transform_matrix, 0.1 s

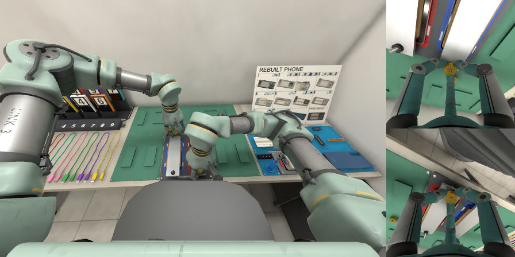R 316 -25 49, 0 0 -100, 0 100 0, 19, tips 0 -17 145, 16 9 145, -15 8 145. L 501 88 48, 0 0 -100, -81 59 0, 19, tips 0 17 146, 16 -8 146, -15 -9 145. Base. Head 0 48. Camera 106 0 523, 67 0 -75, 0 -100 0
right matrix: -1.000 -0.002 0.005 0.316 -0.002 1.000 0.001 -0.025 -0.005 0.001 -1.000 0.049; gripper: 0.019; thumb: 0.000 -0.017 0.145; index: 0.016 0.009 0.145; middle: -0.015 0.008 0.145
left matrix: -0.586 -0.811 0.001 0.501 -0.811 0.586 -0.001 0.088 0.000 -0.002 -1.000 0.048; gripper: 0.019; thumb: 0.000 0.017 0.146; index: 0.016 -0.008 0.146; middle: -0.015 -0.009 0.145
base: 0.000 0.000 0.000
head: -0.001 0.837

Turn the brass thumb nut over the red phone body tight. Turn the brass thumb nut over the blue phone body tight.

right matrix: -1.000 -0.005 0.005 0.316 -0.005 1.000 0.002 -0.025 -0.005 0.002 -1.000 0.050; gripper: 0.006; index: 0.015 0.009 0.145; middle: -0.013 0.008 0.145
left matrix: -0.589 -0.808 0.002 0.502 -0.808 0.589 -0.001 0.087 0.000 -0.002 -1.000 0.049; gripper: 0.005; thumb: 0.000 0.016 0.145; index: 0.014 -0.007 0.145; middle: -0.013 -0.008 0.144
